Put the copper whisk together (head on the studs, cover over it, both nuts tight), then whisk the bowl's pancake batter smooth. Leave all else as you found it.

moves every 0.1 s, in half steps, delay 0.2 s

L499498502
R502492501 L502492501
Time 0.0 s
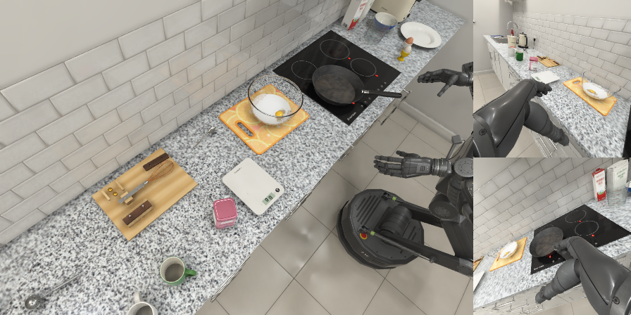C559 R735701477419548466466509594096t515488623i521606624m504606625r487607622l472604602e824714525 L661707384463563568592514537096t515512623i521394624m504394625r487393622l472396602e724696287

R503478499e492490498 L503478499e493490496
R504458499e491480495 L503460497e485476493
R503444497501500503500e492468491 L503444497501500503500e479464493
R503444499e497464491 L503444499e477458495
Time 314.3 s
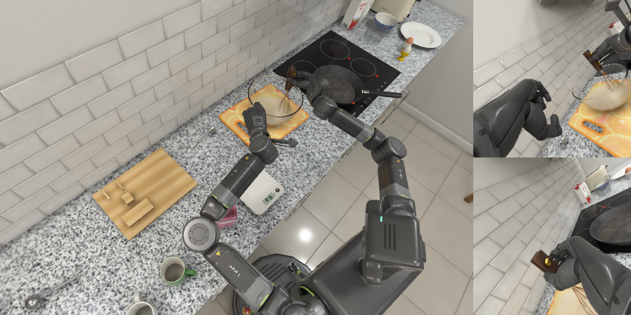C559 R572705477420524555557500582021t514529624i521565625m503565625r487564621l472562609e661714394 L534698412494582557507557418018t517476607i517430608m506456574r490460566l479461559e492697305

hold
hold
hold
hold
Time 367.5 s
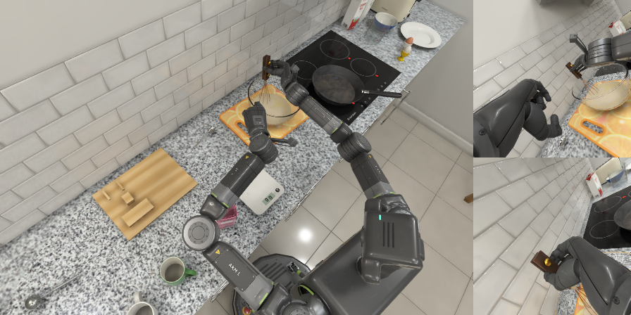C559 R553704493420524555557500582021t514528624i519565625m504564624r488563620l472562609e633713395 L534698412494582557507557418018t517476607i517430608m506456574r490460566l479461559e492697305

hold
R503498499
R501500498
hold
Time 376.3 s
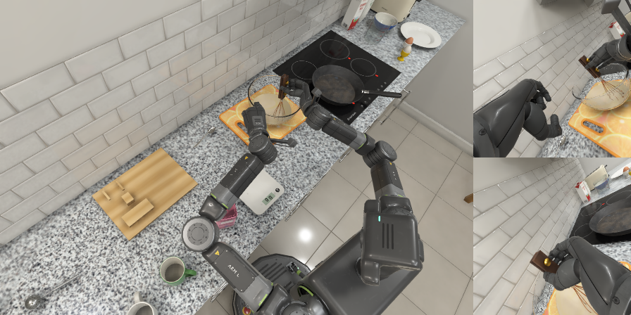C559 R573704469420524555557500582021t515528624i522565625m504565625r488564621l472562609e663719393 L534698412494582557507557418018t517476607i517430608m506456574r490460566l479461559e492697305

R379496571e353482514
R385494571e351472501
R447490569e400468498
R525486567e468472502
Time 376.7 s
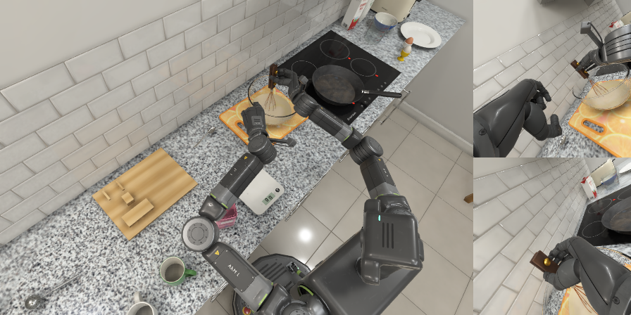C559 R554705484420524555556500583021t516528624i522565625m504565625r488564621l472562609e637716395 L533699412494582557508557418018t517476607i517430608m506456574r490460566l479461559e492697305

R597488545e551492506
R627492511e604510503
R623496461e634522494
R605498420e640524483
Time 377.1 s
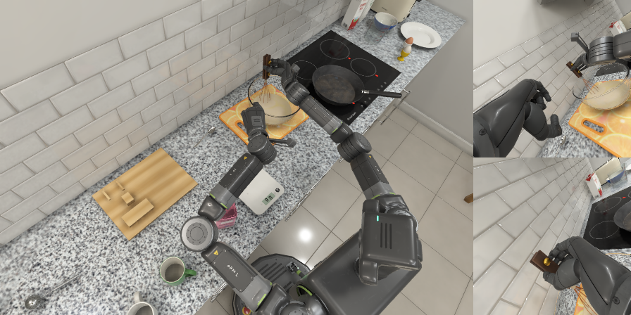C559 R560704495420524555557500582021t516528624i522565625m504564625r488563620l472562609e643714396 L534698412494582557507557418018t517476607i517430608m506456574r490460566l479461559e492697305

R560498391e612520477
R514502383t502536484i498478491e571516481
R446502431e485512502
R388502496e402508517
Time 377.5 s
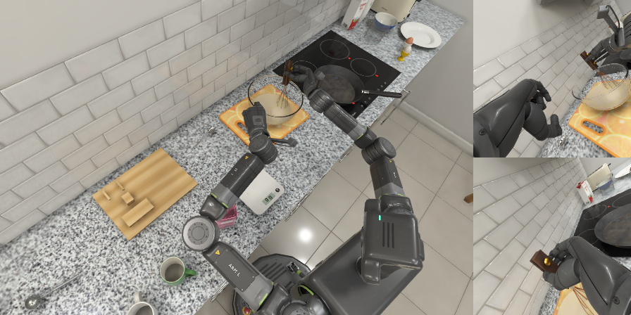C559 R578704481420524555557500582021t517528624i522565625m504564625r488563620l472562609e665718392 L534698412494582557507557418018t517476607i517430608m506456574r490460566l479461559e492697304

R348500544e342494523
R340496556e322478511
R371492518e364480499
R425486451e440500496
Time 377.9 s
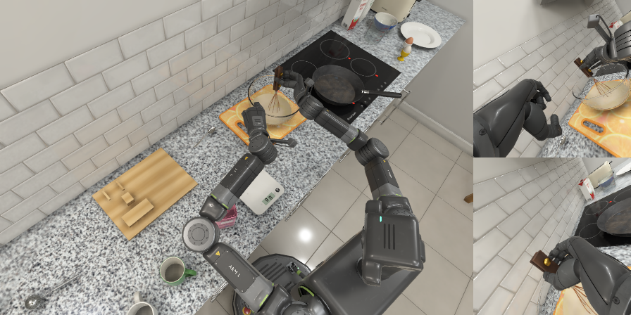C559 R557705481420524555557500582021t516528624i522565625m504564625r488563620l472562609e641717395 L533698412494582557508557418018t517476607i517430608m506456574r490460566l479461559e492697305

R491486401e523520499
R547492385e578528499
R588496408e606522496
R616500444e625510489
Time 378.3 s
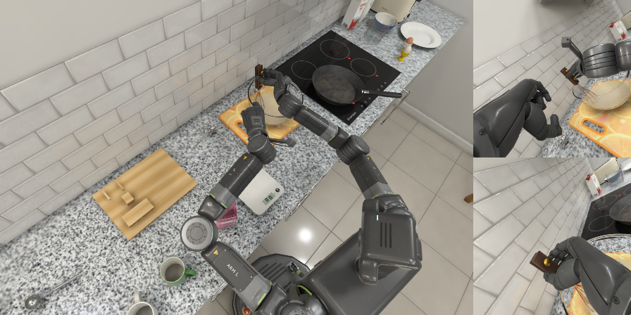C559 R546704472420524555557499582021t515528624i522565625m504565625r488564621l472562609e641719395 L534698412495582557507557418018t517476607i517430608m506456574r490460566l479461559e492697305

R623500490e618500485
R611502533e598494483
R556502562e535494494
R478500575e455494511
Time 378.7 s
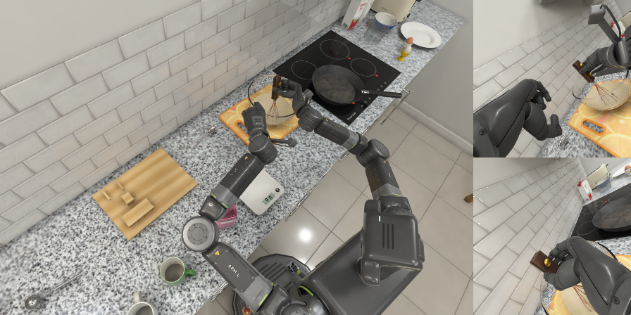C559 R568704464420524555557500582021t515528624i522565625m504565625r488564621l472562609e662720393 L534698412494582557507557418018t517476607i517430608m506456574r490460566l479461559e492697305

R410498572e391494520
R381494571e358486518
R381496571e351476507
R415492570e372468500
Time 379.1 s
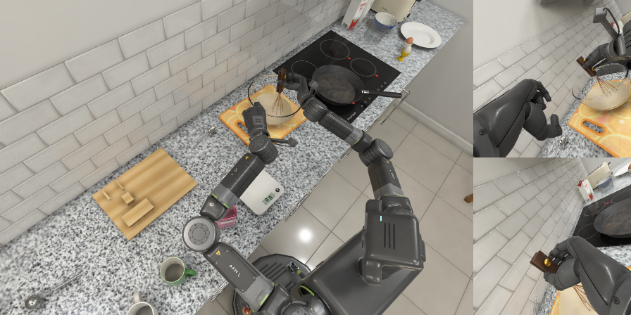C559 R562705478420524555556500583021t515528624i522565625m504565625r488564621l472562609e648718395 L534698412494582557507557418018t517476607i517430608m506456574r490460566l479461559e492697304

R487490569e435468498
R563488560
R616490530
R628494486
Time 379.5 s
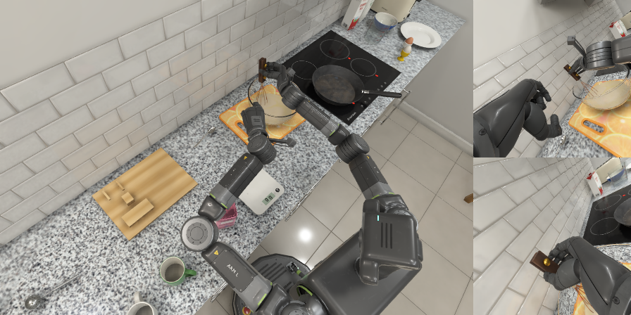C559 R551704492420524555556500583021t516528624i522565625m504564625r488563620l472562609e634713395 L533698412495582557508557418018t517476607i517430608m506456574r490460566l479461559e492697305

R617496441e642522488
R583496404e630516480
R537500384
R483504400
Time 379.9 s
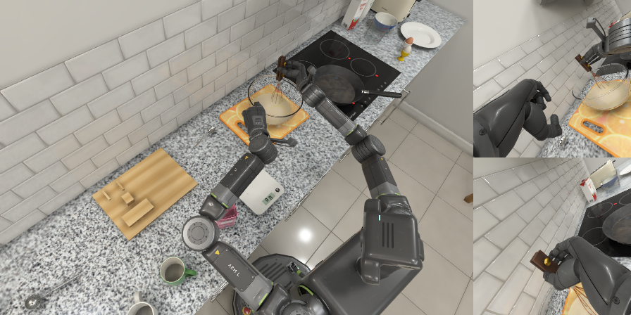C559 R575704489420524555557500582021t516528624i522565625m504564625r488563620l472562609e659717394 L534698412494582557507557418018t517476607i517430608m506456574r490460566l479461559e492697305

R420504462
R374500521e376500522
R350498551e339486518
R350494549e332474506
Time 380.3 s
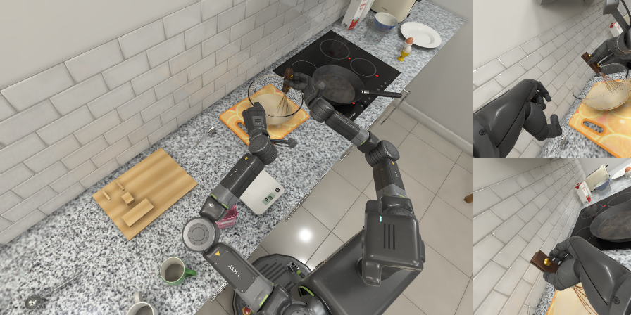C559 R569705476420524555557500582021t516528624i522565625m504565625r488563621l472562609e654719394 L534698412494582557507557418018t517476607i517430608m506456574r490460566l479461559e492697304

R390492497e392486497
R446488433e470506497
R513488391e546524500
R561492387e587526498
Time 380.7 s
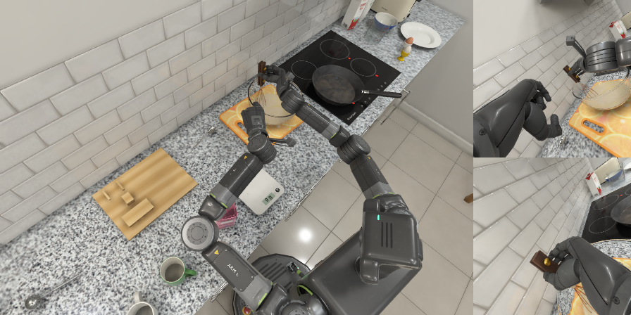C559 R544705481420525555557500582021t515528624i522565625m504565625r488564621l472562609e634717395 L533699413495582557508557418018t517476607i517430608m506456574r490460566l479461559e492697305

R599496418i498478491m501489496r501494498e615520494
R621498456e626508487
R620502504e614498484
R604502543e589492484
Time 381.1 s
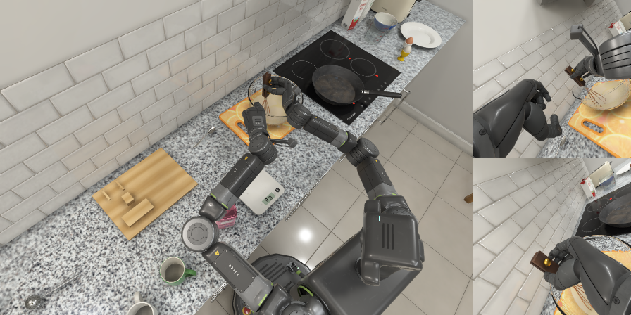C559 R557704463420524556557499582021t515528624i522565625m504565625r488564621l472562609e654721394 L534698412494582557507557418018t517476607i517430608m506456574r490460566l479461559e492697305

R533502567e511494499
R456498574e433496514
R396496572e376492522
R381496571e357482516
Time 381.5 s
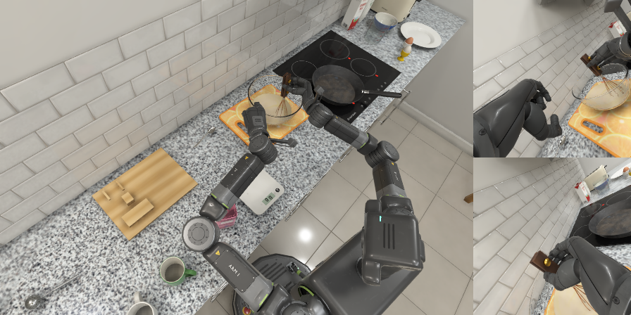C559 R572705472420524555557500582021t515528624i522565625m504565625r488564621l472562609e659720393 L534698412494582557507557418018t517476607i517430608m506456574r490460566l479461559e492697305

R383494572e348472504
R435490567e391468499
R512490561e464474501
R556488547
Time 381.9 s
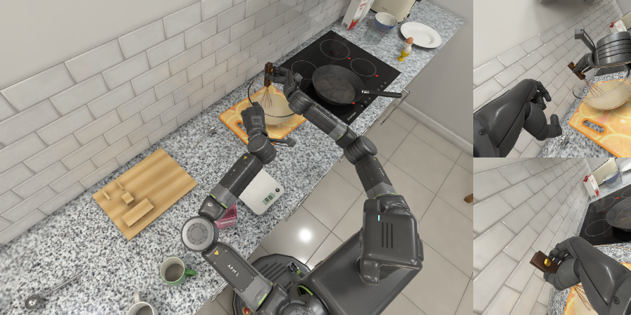C559 R550705487420524555556500583021t515528624i522565625m504565625r488564621l472562609e633715395 L533698412494582557508557418018t517476607i517430608m506456574r490460566l479461559e492697305

R545490525
Rt503536484i497477490m501490496r501496499
hold
hold
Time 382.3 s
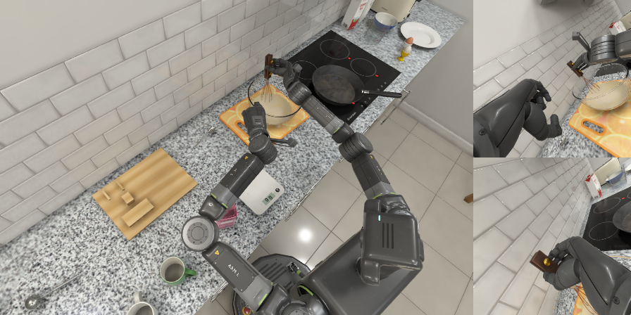C559 R557704495420524555557500582021t516528624i522565625m504564625r488563620l472562609e636713396 L534698412494582557507557418018t517476607i517430608m506456574r490460566l479461559e492697305

Ri502478492
hold
hold
R503496497
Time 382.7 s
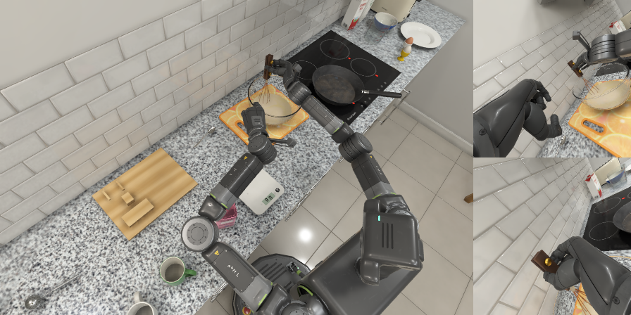C559 R556704495420524555557500582021t516528624i519565625m505564625r489562620l472562609e635713396 L533698412494582557508557418018t517476607i517430608m506456574r490460566l479461559e492697305

hold
hold
hold
hold
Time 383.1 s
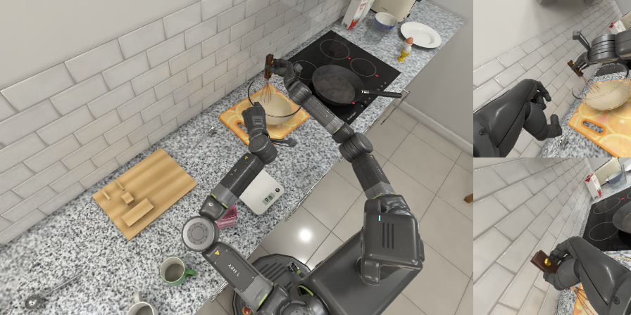C559 R556704495420524555557500582021t516528624i520565625m505564625r489563620l472562609e635713396 L534698412494582557507557418018t517476607i517430608m506456574r490460566l479461559e492697305

R550496495
R598496489
R625496458e637520493
R604494417e638518483
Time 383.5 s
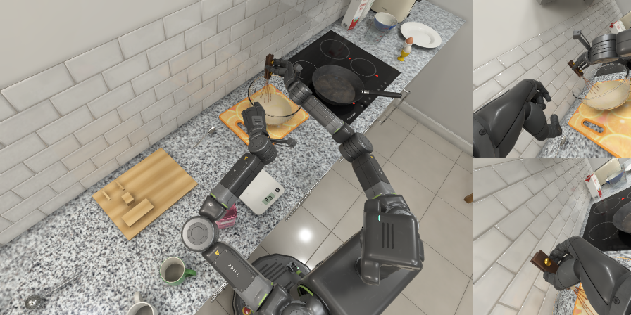C559 R561704495420524555557500582021t515528624i520565625m505564625r489563620l472562609e644715396 L533698412495582557508557418018t517476607i517430608m506456574r490460566l479461559e492697305

R556498388e610516478
R504502388e560516483
R434502443e470514503
R380502508e389504519
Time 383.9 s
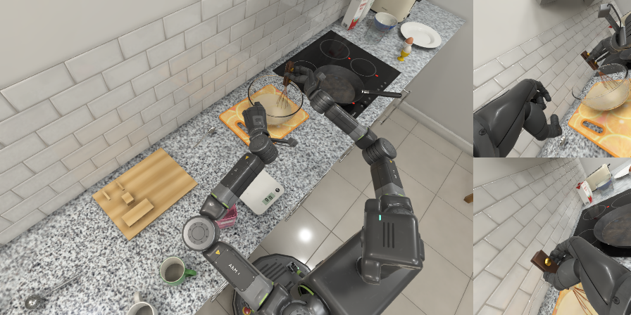C559 R578704480420524556557500582021t515528624i520565625m505564625r489563620l472562609e665718392 L534698412494582557507557418018t517476607i517430608m506456574r490460566l479461559e492697305

R348500550e338490520
R342498555e326476508
R382490507e379482499
R438486438
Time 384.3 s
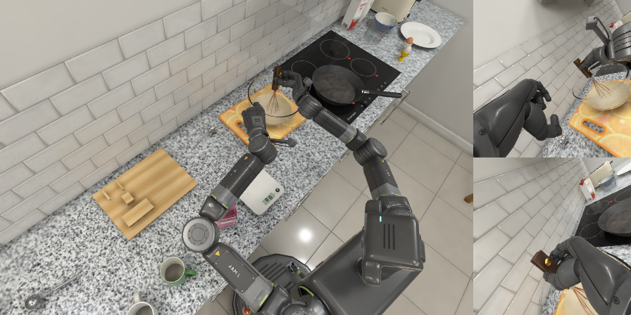C559 R556705481420524555557500582021t515528624i520565625m505564625r489563620l472562609e639717395 L533698412494582557508557418018t517476607i517430608m506456574r490460566l479461559e492697305

R508486394
R557492386e587528498
R598498416e613520496
R620500452e628508488
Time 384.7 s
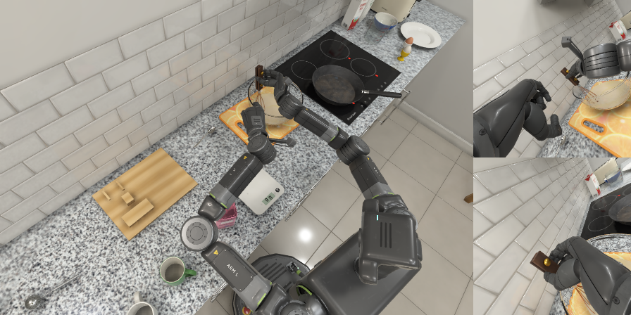C559 R547704471420524555557499582021t514528624i521565625m505565625r489564621l472562609e642720395 L534698412494582557507557418018t517476607i517430608m506456574r490460566l479461559e492697305

R621502501e616498484
R607502540e593490483
R540504565
R462500574
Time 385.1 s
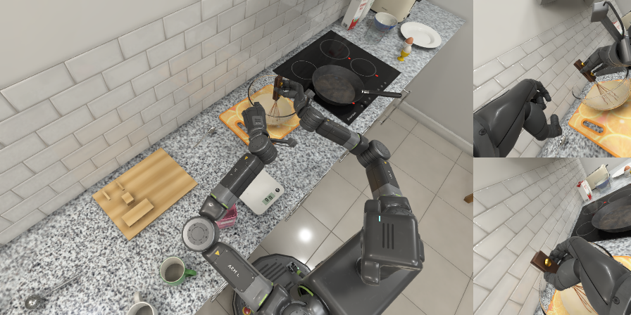C559 R569704464420524555557500582021t514528624i521565625m505565625r489564621l472562609e663720392 L534698412494582557507557418018t517476607i517430608m506456574r490460566l479461559e492697305

R399496575
R378494575e354480517
R380494573t506536484e349466507
R433490571e391462499
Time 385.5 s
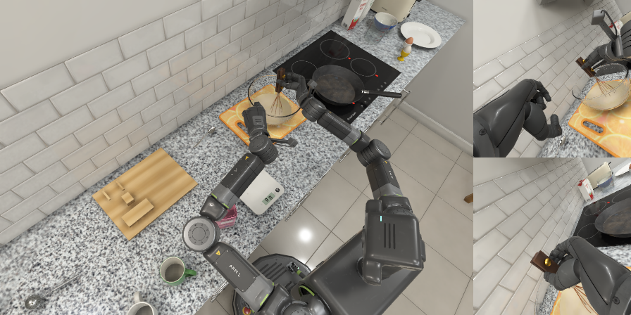C559 R561705479420524555556500583021t514528624i521565625m505565625r489564621l472562609e646719395 L534698412494582557508557418018t517476607i517430608m506456574r490460566l479461559e492697304

R509488570e454470500
R587488550e536488507
R626492519e595508505
R627496471e631520497
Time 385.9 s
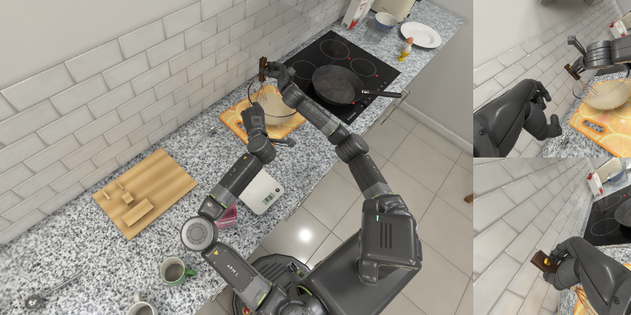C559 R553704494420524555557500582021t516528624i520565625m505564625r489563620l472562609e635713396 L533698412495582557508557418018t517476607i517430608m506456574r490460566l479461559e492697305

R611496428e641522484
R569498396e620520477
R525498382
R461502418
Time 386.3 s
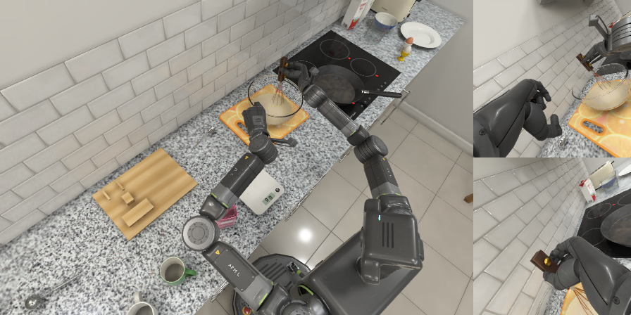C559 R576704488420524555557500582021t516528624i520565625m505564625r489563620l472562609e661717393 L534698412494582557507557418018t517476607i517430608m506456574r490460566l479461559e492697305

R400500485
R354500538t503536484i499477491r499497499e352496523
R340498556e328478515
R361492529e353474502
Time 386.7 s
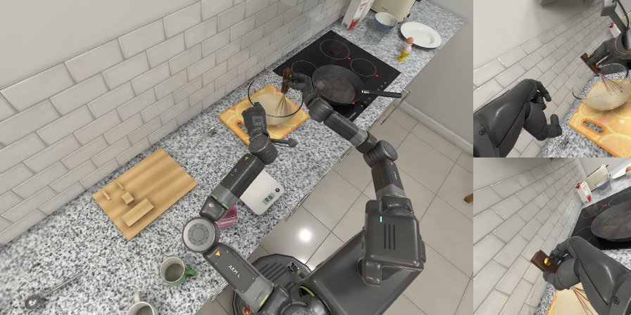C559 R567705477420524555557500582021t516528624i520565625m505564625r489563620l472562609e651719395 L534698412494582557507557418018t517476607i517430608m506456574r490460566l479461559e492697304

R415488465
R479486407
R539490384e570528499
R581494402e602522496
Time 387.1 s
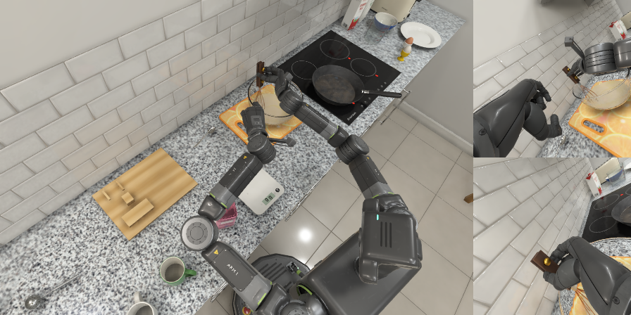C559 R544704479420525555557499582021t515528624i518565625m505564625r488563620l472562609e635718395 L533698412495582557508557418018t517476607i517430608m506456574r490460566l479461559e492697305

R612500437e622512492
R622502480e622504486
R614504525e602494484
R572504556
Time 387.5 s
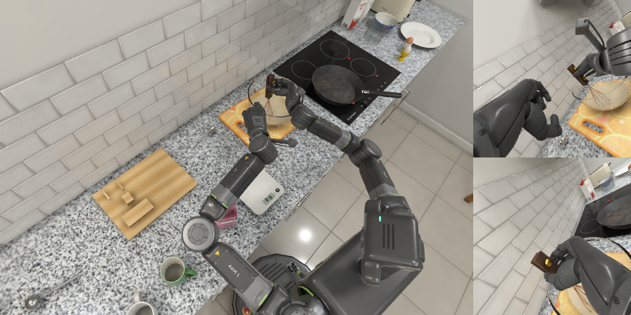C559 R561704463420524556557499582021t514529624i518565625m505565625r488564621l472562609e657721393 L534698412494582557507557418018t517476607i517430608m506456574r490460566l479461559e492697305

R494500573
R420500573
R380496573e359484521
R378496573e352470512
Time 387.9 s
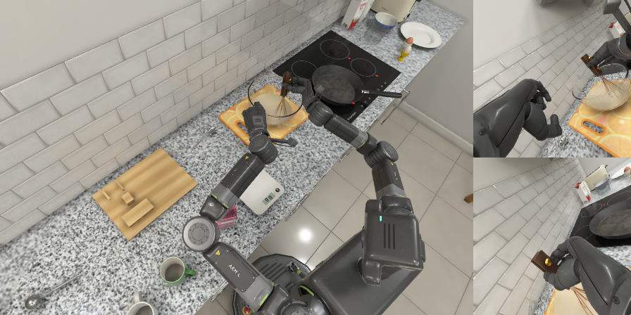C559 R570705474420524555557500582021t515528624i518565625m505565625r488563620l472562609e655720394 L534698412494582557507557418018t517476607i517430608m506456574r490460566l479461559e492697305

R408490572e367462502
R478488571e425468499
R555486559e501480504
R614490532e575500507
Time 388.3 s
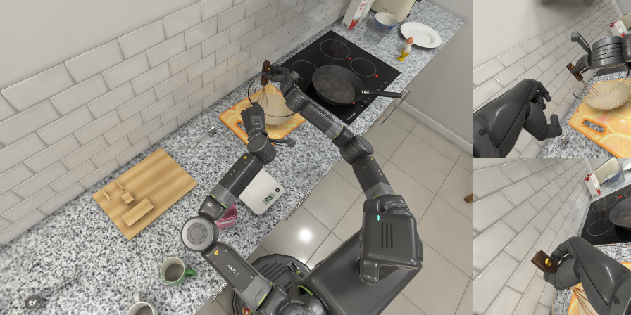C559 R549705489420524555556500583021t515528624i518565625m505564625r488562620l472562609e632715395 L533698412495582557508557418018t517476607i517430608m506456574r490460566l479461559e492697305

R630494493t502536484i502477491m500490495e620514500
R618496445e640522490
R588496408e630522480
R541500385e597520478
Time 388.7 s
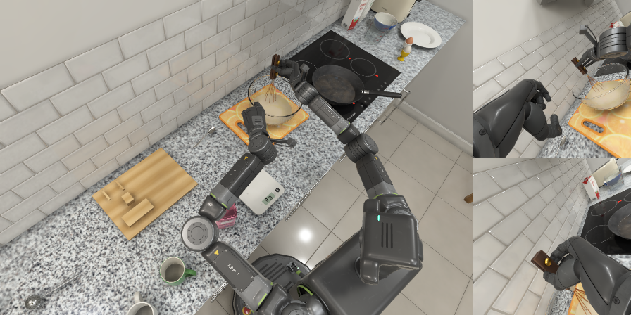C559 R570704494420524555557500582021t515528624i519565625m505564625r488563620l472562609e653716395 L534698412494582557507557418018t517476607i517430608m506456574r490460566l479461559e492697305

R489502396e542516486
R422500456e450510507
R370496520e372500520
R343494553e330486520
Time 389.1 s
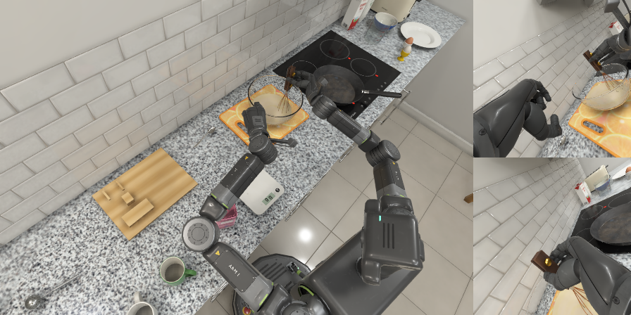C559 R576704475420524555557500582021t515528624i519565625m505564625r488563620l472562609e662719393 L534698412494582557507557418018t517476607i517430608m506456574r490460566l479461559e492697304

R347494552e330474507
R400492531
R458488508
hold
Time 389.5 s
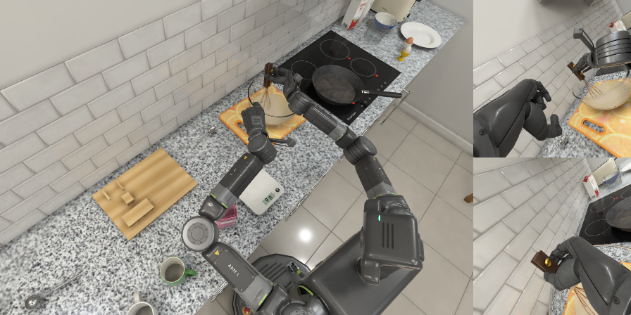C559 R548705484420524555556500583021t514528624i519565625m505564625r488563620l472562609e633716395 L533699413495582557508557418018t517476607i517430608m506456574r490460566l479461559e492697305

hold
hold
hold
hold
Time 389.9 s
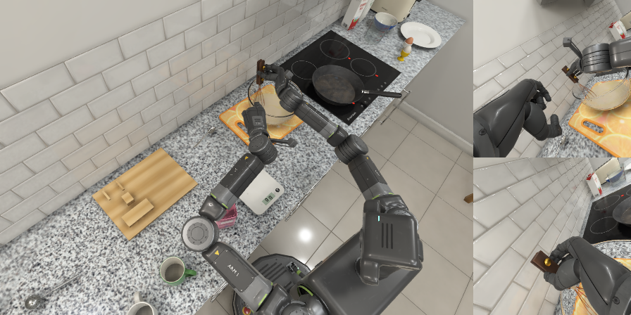C559 R546704485420524555557500582021t514528624i520565625m505564625r488563620l472562609e632716395 L534698412494582557507557418018t517476607i517430608m506456574r490460566l479461559e492697305

R494498498
hold
hold
R499496497
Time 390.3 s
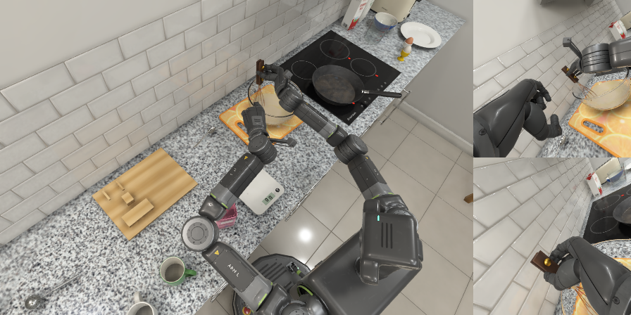C559 R545704485420524555557500582021t514528624i520565625m505564625r488563620l472562609e631715395 L534698412494582557507557418018t517476607i517430608m506456574r490460566l479461559e492697305

hold
hold
hold
R492496451
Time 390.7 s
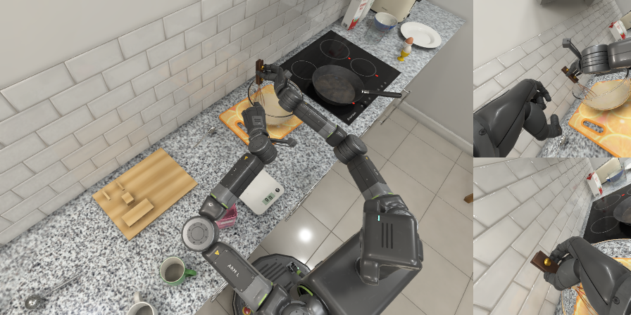C559 R545704485420524555557500582021t514528624i520565625m505564625r488563620l472562609e631715395 L534698412494582557507557418018t517476607i517430608m506456574r490460566l479461559e492697305

R493496408
R522496383e565532500
R565496393e597528497
R606498424e621516494
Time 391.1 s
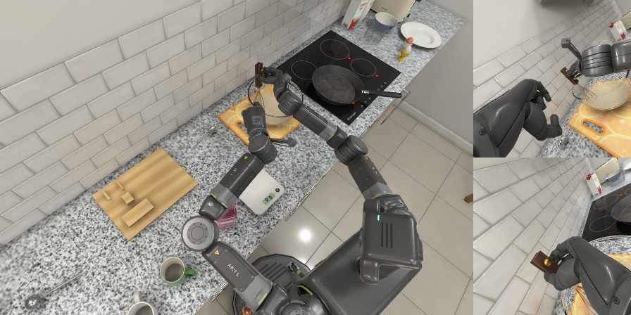C559 R544704475420524555557500582021t513528624i520565625m505565625r488564620l472562609e637720395 L534698412494582557507557418018t517476607i517430608m506456574r490460566l479461559e492697305

R625500464t506536484m499489496e628506488
R622502513e612496485
R593504550e576492486
R518502571e495494503
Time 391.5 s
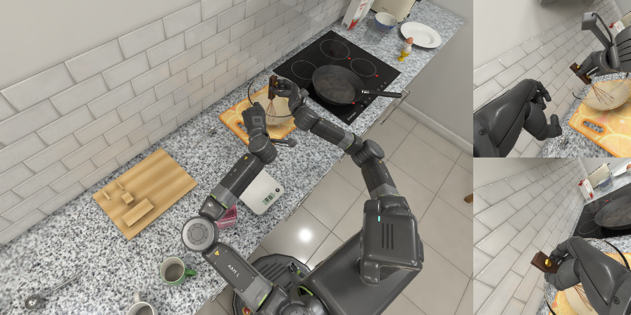C559 R564704463420524555557500582021t513528624i520565625m504565625r488564621l472562609e660721393 L534698412494582557507557418018t517476607i517430608m506456574r490460566l479461559e492697305

R441500574e419494516
R392498571e372490520
R383494570e358478512
R390494570e353466502
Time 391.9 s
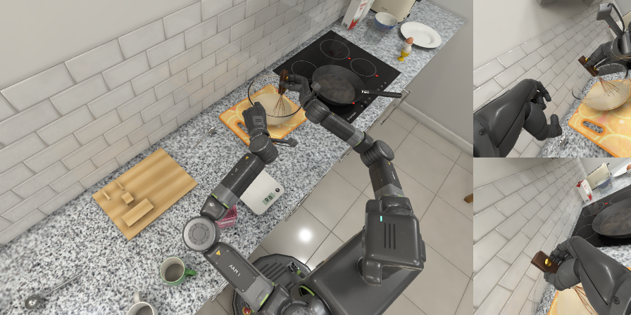C559 R565705477420524555556500583021t514528624i520565625m503565625r488564621l472562609e650720395 L534698412494582557507557418018t517476607i517430608m506456574r490460566l479461559e492697305

R449490570
R524488569
R597488545
R629492511e606510504
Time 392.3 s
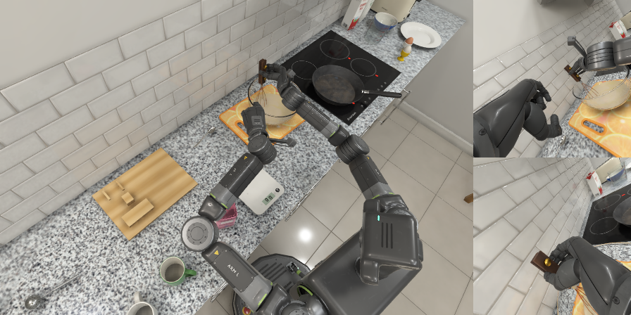C559 R549705491420524555556500583021t515528624i519565625m503564625r488563620l472562609e632714395 L533698412495582557508557418018t517476607i517430608m506456574r490460566l479461559e492697305

R625496462e638522495
R605496420e641522484
R560500389e616522478
R516500381
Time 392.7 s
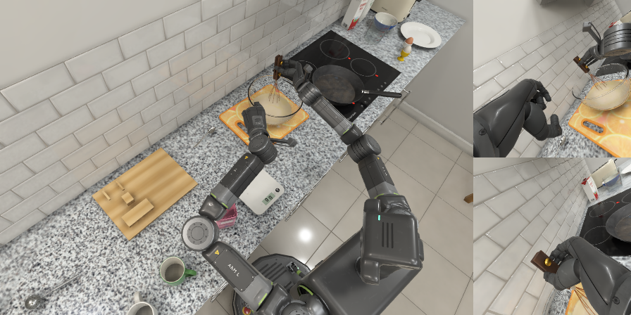C559 R572704492420524555557500582021t515528624i519565625m503564625r488563620l472562609e655717395 L534698412494582557507557418018t517476607i517430608m506456574r490460566l479461559e492697305

R449502429
R392502495
R355500542e349492521
R347498554e335476511
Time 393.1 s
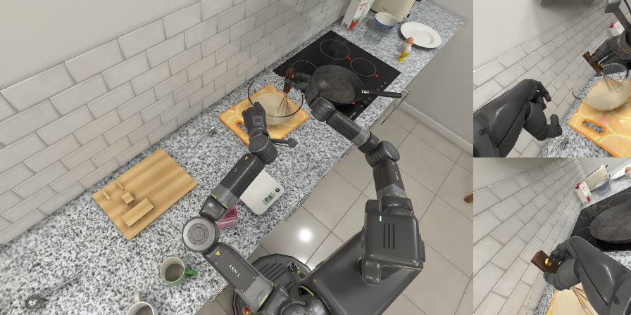C559 R572705475420524555557500582021t515528624i519565625m503564625r488563620l472562609e657720394 L534698412494582557507557418018t517476607i517430608m506456574r490460566l479461559e492697304

R370492526e361474500
R417488463e430494497
R479486407e509516497
R538490386e570528499
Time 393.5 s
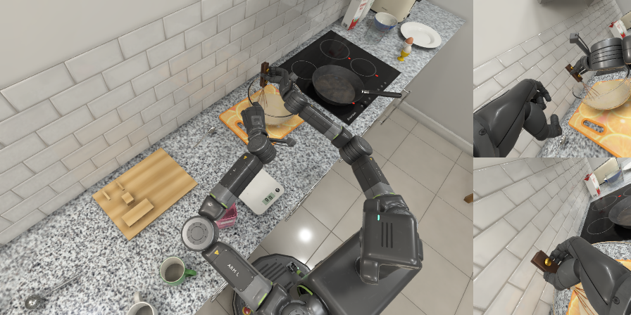C559 R545705483420524555557500582021t515528624i519565625m503564625r488563620l472562609e632717395 L533699413495582557508557418018t517476607i517430608m506456574r490460566l479461559e492697305

R582494400m501491496r500497500e602526496
R612500437e622518492
R622502480e624504487
R616504526m501489496r501494498
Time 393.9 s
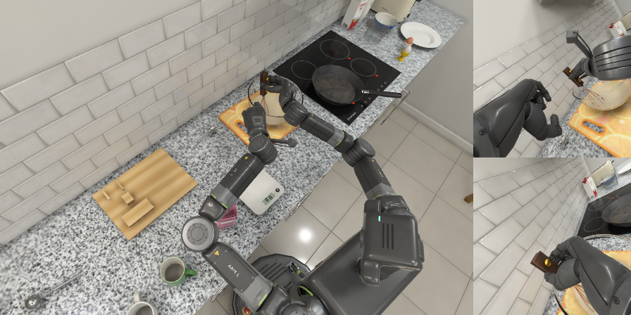C559 R554704464420524556557499582021t513529624i520565625m503565625r488565621l472562609e650722394 L534698412494582557507557418018t517476607i517430608m506456574r490460566l479461559e492697305

R572502556
R494500572
R423498572e402492519
R385496571e364482520
